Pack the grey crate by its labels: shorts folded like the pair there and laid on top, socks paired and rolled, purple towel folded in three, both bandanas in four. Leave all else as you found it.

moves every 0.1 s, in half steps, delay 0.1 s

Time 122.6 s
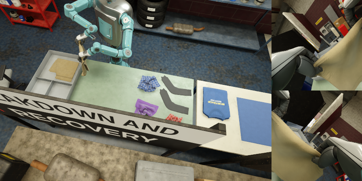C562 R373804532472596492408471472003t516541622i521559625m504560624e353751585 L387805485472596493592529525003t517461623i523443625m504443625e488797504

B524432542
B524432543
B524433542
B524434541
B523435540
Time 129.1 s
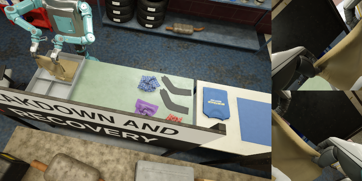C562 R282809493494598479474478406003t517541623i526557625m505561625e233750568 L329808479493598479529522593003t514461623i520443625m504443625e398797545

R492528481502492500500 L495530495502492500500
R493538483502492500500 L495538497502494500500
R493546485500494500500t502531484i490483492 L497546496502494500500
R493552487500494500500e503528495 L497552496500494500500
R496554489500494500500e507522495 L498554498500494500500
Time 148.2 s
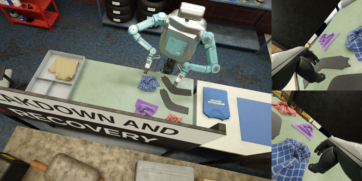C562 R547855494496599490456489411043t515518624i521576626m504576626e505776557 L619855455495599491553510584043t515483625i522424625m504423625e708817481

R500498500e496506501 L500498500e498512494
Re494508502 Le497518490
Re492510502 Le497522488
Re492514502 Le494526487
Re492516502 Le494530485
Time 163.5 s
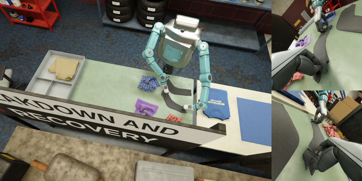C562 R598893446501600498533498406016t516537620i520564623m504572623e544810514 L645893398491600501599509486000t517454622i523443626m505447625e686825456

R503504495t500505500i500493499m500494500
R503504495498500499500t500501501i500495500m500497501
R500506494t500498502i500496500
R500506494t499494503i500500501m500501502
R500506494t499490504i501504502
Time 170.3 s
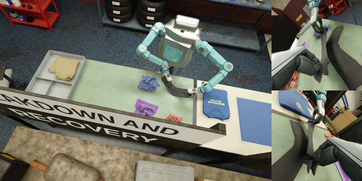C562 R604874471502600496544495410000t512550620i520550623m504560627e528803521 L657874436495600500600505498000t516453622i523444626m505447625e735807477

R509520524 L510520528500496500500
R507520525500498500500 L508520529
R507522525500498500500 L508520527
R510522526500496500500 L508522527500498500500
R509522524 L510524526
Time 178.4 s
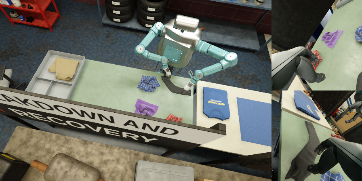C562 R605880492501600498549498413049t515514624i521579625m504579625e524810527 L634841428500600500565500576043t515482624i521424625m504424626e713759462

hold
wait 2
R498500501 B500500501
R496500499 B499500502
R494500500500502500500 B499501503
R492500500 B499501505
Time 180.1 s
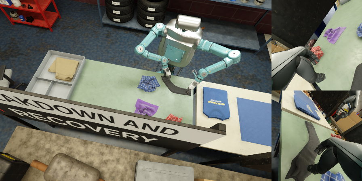C562 R605880492501600498549498413049t515514624i521579625m504579625e524810527 L647841431500600500560500580043t515482624i521424625m504424626e723759470

R473500499500506500500 B494503515
R472500501500508500500 B494503517
R470500501500508500500e482490515 B495503517
R468500501500508500500 B494503518
R467500499500508500500 B494503519
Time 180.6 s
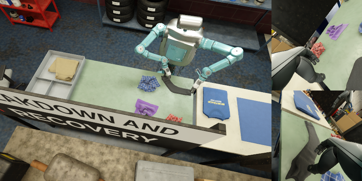C562 R605880492501600498548498412049t515514624i521579625m504579625e524809526 L658841434500600500555500584043t515482624i521424625m504424626e731759478

R468500500500508500500 B494503519
R468500502500508500500 B493503520
R466502499500508500500 B493503521
R464500501502510500500 B493503521
R462500501502510500500 B493504521
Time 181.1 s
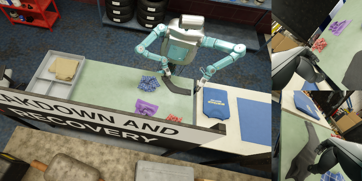C562 R605880492501600498549497413049t515514624i521579625m504579625e524808526 L670841438500600500548500587043t515482624i521424625m504424626e741759488

R460500500500510500500 B492504522
R462500501500510502500e477490523 B492504523
R462500501500510502500e478490522 B492504523
R460500500500510500500e476490526 B492504524
R458502499500510500500 B492504524
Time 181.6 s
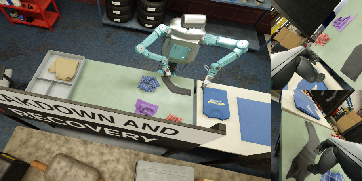C562 R605880493501600498548498412049t515514624i521579625m504579625e525806526 L685841445500600500541500591043t515482624i521424625m504424626e751759501

R458500500500510500500 B492504524
R460500502500510500500 B492504524
R460500501500510500500 B492504524
R458500500500510500500 B492504524
R458500499500512500500 B492504525
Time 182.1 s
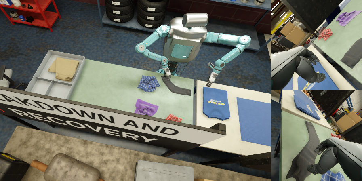C562 R605880493501600498548498412049t515514624i521579625m504579625e525804527 L700841454500600500532500595043t515482624i521424625m504424626e760759515

R458500501500512500500 B492504525
R457500502500510500500e477486529 B492504524
R459500501500510500500 B492504524
R459500500500510500500 B492504524
R459500500500510502500 B492503524
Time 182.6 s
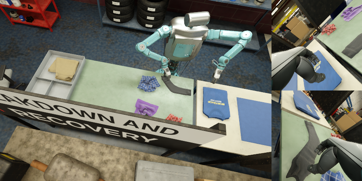C562 R605880493501600498548498412049t515514624i521579625m504579625e526802528 L714841464500600500523500597043t515482624i521424625m504424626e768759531

R459500501500510502500 B492503524
R459500500500510500500 B492504524
R461500500500510500500 B492504523
R462500502500510500500 B492504522
R462500501500510500500 B492504522
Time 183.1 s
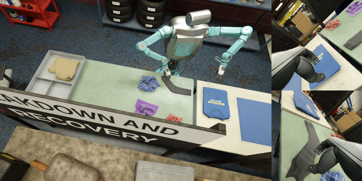C562 R605880493501600498548498412049t515514624i521579625m504579625e528800530 L727841475500600500514500599043t515482624i521424625m504424626e774759546

R462500500500510500500 B493504522
R464500500500510500500 B493503522
R464500500500508500500 B493503521
R465500502500508500500 B493503520
R467500502500508500500 B494503519
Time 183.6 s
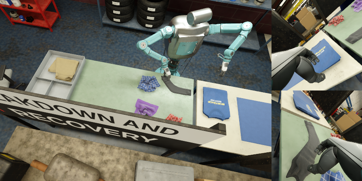C562 R604880493501600498548498412049t515514624i521579625m504579625e529798532 L738841486500600500505500600043t515482624i521424625m504424626e779759561

R470500500500508500500 B494503518
R470500500500508500500 B494503518
R470500499500508500500 B494503517
R473500501500508500500 B494503516
R473500500500508500500 B495503516
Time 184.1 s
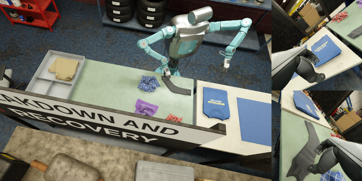C562 R604880493501600498548498412049t515514624i521579625m504579625e530797534 L746841496500600500498500600043t515482624i521424625m504424626e782759574

R475500501500506500500 B495503515
R476500499500506500500 B496502513
R478500499 B496502512
R479502500500504500500 B496502512
R481502501502506501500 B496502511
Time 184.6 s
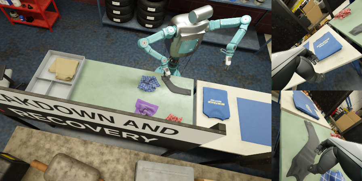C562 R604879493501600498548498412049t515514624i521579625m504579625e531795536 L752841504500600500493500600043t515482624i521424625m504424626e783759584

R484500500 B497502510
R487500499500504500500 B497501509
R487500499 B497501508
R487500502500504500500 B498501506
R490500501 B498501505
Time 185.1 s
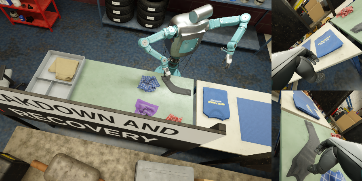C562 R604880493501600498548498412049t515514624i521579625m504579625e532794536 L756841510500600500489500599043t515482624i521424625m504424626e784759591

R494500499 B499501505
R494500499
R496500500 B499500502
R497500501499502502500
R499500502
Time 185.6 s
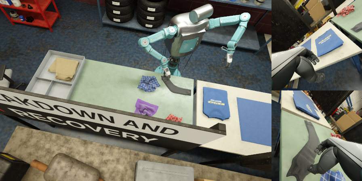C562 R604880493501600499548498412049t515514624i521579625m504579625e533794537 L757841512500600500487500599043t515482624i521424625m504424626e784759593

R500500500500500500500
hold
hold
hold
E497500
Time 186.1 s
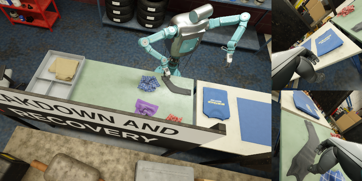C562 R604880493501600498547498412049t515514624i521579625m504579625e533794537 L757841512500600500487500599043t515482624i521424625m504424626e784759594

E479500
E450500
E417500
E393500
E385500
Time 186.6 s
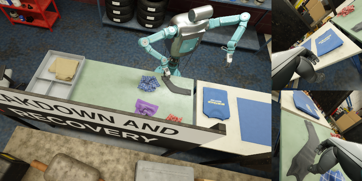C562 R604880493501600498547498412049t515514624i521579625m504579625e533794537 L757841512500600500487500599043t515482624i521424625m504424626e784759594

E396500
E424500
hold
hold
hold
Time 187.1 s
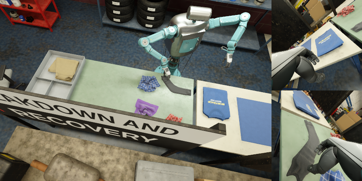C562 R604880493501600498547498412049t515514624i521579625m504579625e533794537 L757841512500600500487500599043t515482624i521424625m504424626e784759594

hold
hold
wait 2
R497516510498498498500
R495532523495496497500t500498500i500502500m500502500
R494540527494494497500
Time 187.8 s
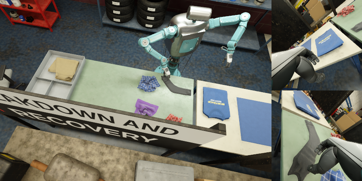C562 R603882495501600497548497412049t515514624i521579625m504579625e533794537 L757841512500600500487500599043t515482624i521424625m504424626e784759594

R496536527494494497500
R496522517
R499508506i500501500
hold
hold
R500502500
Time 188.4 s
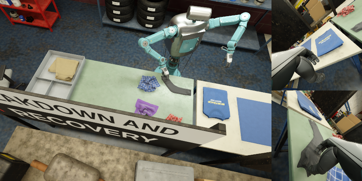C562 R603888499503600494551493414053t515513624i521581625m504581625e533796537 L757841512500600500487500599043t515482624i521424625m504424626e784759594

R504508499
R506516497
R507522495
R508522497
R506514497
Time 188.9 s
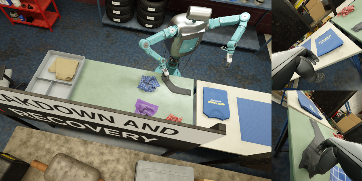C562 R604891498503600494551493414053t515513624i521581625m504581625e534798534 L757841512500600500487500599043t515482624i521424625m504424626e784759594

R502508500
R498508500
R498506500
hold
Rt501503500i500497500m500498500
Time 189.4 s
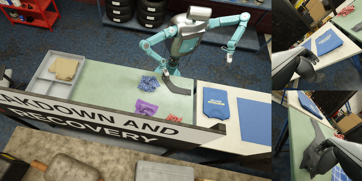C562 R604892498503600494551493414054t514512624i521581625m504581625e535799532 L757841512500600500487500599043t515482624i521424625m504424626e784759594

R500504498t501506500
R501504496t501512499i500493499m500496499
R503504494t501517498i500490499m500494499
R501504492t501515498i500490499m500494499
R501504494t501512498i500491499m500493499
R501504496500498498500t501508499i500492499m500493500
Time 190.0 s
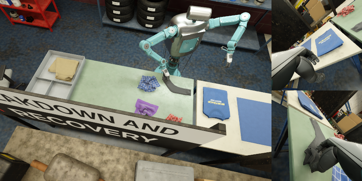C562 R605893497503600494551493414030t516528623i521571625m504575624e536799531 L757841512500600500487500599043t515482624i521424625m504424626e784759594

R503504495t500507499i500493499m500494500
R503504495498500498500t500506499i500494499m500495500
R503504495t500506499i500494499m500495500
R501504496498500498500t500505499i500495499m500496500
R501504496498500498500t500504499i500495499m500496500
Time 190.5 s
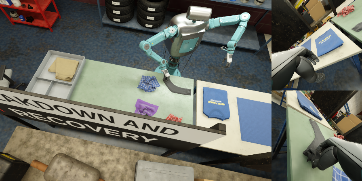C562 R606893495505600492551491414011t516538621i521562623m504565624e537800531 L757841512500600500487500599043t515482624i521424625m504424626e784759594

R501504496498500498500t500505499i500495500m500497500
R501504496498500498500m500497500
R501506496496500499500t500506498i500496499
R503506495495500497500t500507498i500495499m500497500
R501504496495500497500
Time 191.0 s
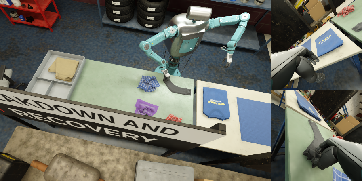C562 R607893494507599489551487415006t516539622i521558624m504561623e537801530 L757841512500600500487500599043t515482624i521424625m504424626e784759594

R501504496494500497500
R501506496494500497500t500508498i500494499m501497500
R500506498495500497500i499494498
R500504498
Rt500509498i499493498m500496499
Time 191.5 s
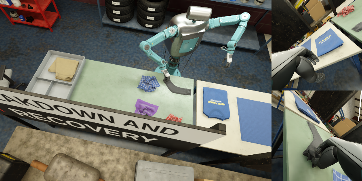C562 R607893493510598484551481416004t516539622i521558624m504559624e537801531 L757841512500600500487500599043t515482624i521424625m504424626e784759594

Rt501509497
Ri500492498
Ri500491497m500496498
Rt501510497
hold
Rm500496499
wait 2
R500496498506502503500m500495498
R499490496513502508500i500491497
R501482494520502513500
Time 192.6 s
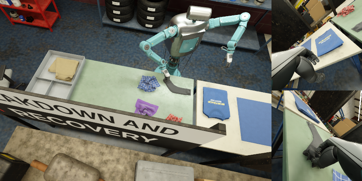C562 R607893493509599486550483415004t516539623i521558625m504558625e537801531 L757841512500600500487500599043t515482624i521424625m504424626e784759594

R505476493524500517500t500511496
R507476491529500518500i499491497
R507480491530500516500
R507486489530500516500
R508490487531500518500
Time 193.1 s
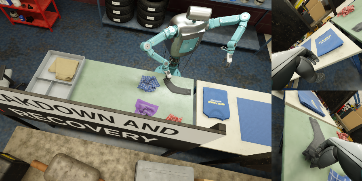C562 R608887492495600508550509414004t516539623i521558625m504558625e539797526 L757841512500600500487500599043t515482624i521424625m504424626e784759594

R510494485531500518500
R512494482530500516500
R513496480528500516500e551486445
R513498478529500518500
R511500478531502518500t501512496
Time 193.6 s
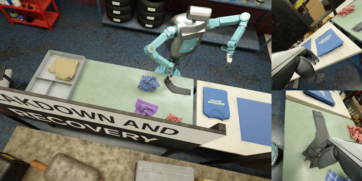C562 R610885488480592534547539421003t516539623i521557625m504557624e549795514 L757841512500600500487500599043t515482624i521424625m504424626e784759594

R512502482530502516500
R512504482528500516500
R510508483529500518500i500491497m501496499
R510512483529500518500t501513495
R510516483528500516500
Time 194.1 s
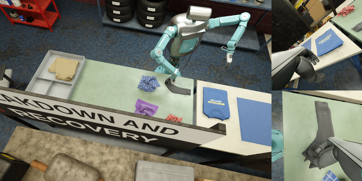C562 R612885484467576556538566435003t516538624i521557625m504557624e564795502 L757841512500600500487500599043t515482624i521424625m504424626e784759594

R510518483528500516500
R510518485528500516500
R508516487524500513500
R507512489517500510500
R503508494
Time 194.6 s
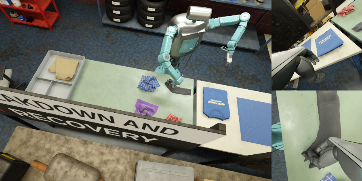C562 R615889481457553573527585454003t516538624i522556625m505556624e583803496 L757841512500600500487500599043t515482624i521424625m504424626e784759594

Rt500514495m500497499
hold
hold
Ri499491497
R498498500498500500500t500514495i499492497
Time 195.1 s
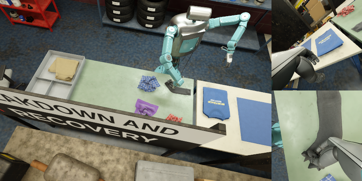C562 R615889480456550575525587457002t516538624i522556625m505554624e586804496 L757841512500600500487500599043t515482624i521424625m504424626e784759594

R498484500491500495500t500507498i499497499m500502500
R500474498483500490500t499499499i499503500m499505500e458462504
R503468494478500487500t499489501i500511501m499512501
R505470493476500487500t499494501i500505501m500505501
R501470496474500485500t499490500i500508500m500508500
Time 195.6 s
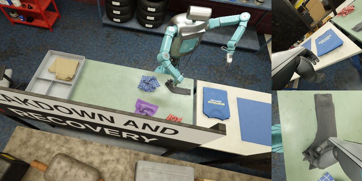C562 R616884479460562567531578446015t515533624i521562625m504563625e579798496 L757841512500600500487500599043t515482624i521424625m504424626e784759594

R498472500472500484500t500497500i500502500m500502500
R496474503471500482500t500492500i500507500m500507500
R497478505471500482500t500498500i500502500m500502500
R497486506471500482500t500493500i500507500m500507500
R497492506469500482500t500498500i500502500m500502500
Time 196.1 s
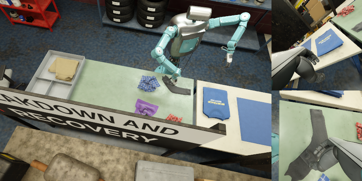C562 R616878478471583548542556429029t515525624i521569625m504569625e564792502 L757841512500600500487500599043t515482624i521424625m504424626e784759594

R495498511469500482500t500493500i500507500m500507500
R492498515471500482500t500497500i500502500m500502500
R488500518472500484500t500494500i500506500m500505500e451504543
R487500520470500484500t500497500i500502500m500502500e452504547
R487498522469500482500t500495500i500505500m500504500
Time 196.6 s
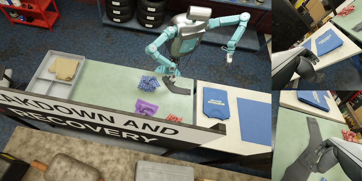C562 R614878481486596523549527417043t515518624i521576626m504576626e550792513 L757841512500600500487500599043t515482624i521424625m504424626e784759594

R489498522476500483500i500503500m500503500
R494500513487500492500
hold
hold
hold
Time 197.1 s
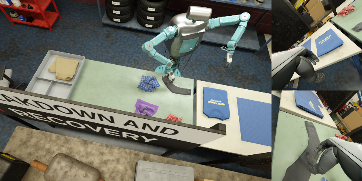C562 R613878484494599509550511414050t515514624i521579626m504579626e542794522 L757841512500600500487500599043t515482624i521424625m504424626e784759594

R496500503500492498500
R495500509498484498500t500501500i500499500m500499500
R492500513498476498500
R490500517497470496500
R491502519497466496500
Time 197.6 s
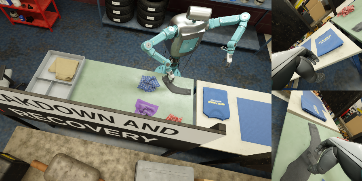C562 R612878486495600507561509422049t515515624i521579626m504579626e540793524 L757841512500600500487500599043t515482624i521424625m504424626e784759594

R491502519497466496500t500501500i500499500m500499500
R491502519499466496500
R490502517499466496500
R490504517497464496500
R492502515497464496500
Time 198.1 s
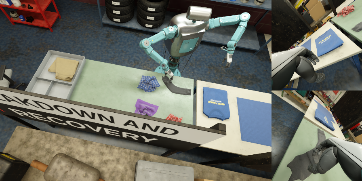C562 R609879491497600504583505444047t515516624i521578626m504578626e536793530 L757841512500600500487500599043t515482624i521424625m504424626e784759594

R492502515498464498500t500501500i500499500m500499500
R492504513498466498500t501500500
R492504513497466496500t500504500i500497500m500498500
R494504513497464496500t500501500i500499500m500499500
R494504513497464496500t500501500
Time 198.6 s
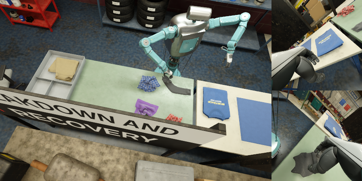C562 R607879494499600501596501472044t515517624i521576626m504576626e535792533 L757841512500600500487500599043t515482624i521424625m504424626e784759594

R496504513500464498500
R496504513500464498500
R495506511500464498500
R493508511500466498500
R495508511500466498500
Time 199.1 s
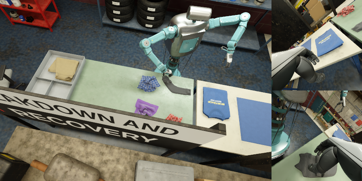C562 R606881497501600500600499504043t515518624i521576626m504576626e536793531 L757841512500600500487500599043t515482624i521424625m504424626e784759594

R495510509500464498500
R495514509500464498500i500499500m500499500
R497518506502466498500t500501500
R499522504502468500500
R500526502500476500500
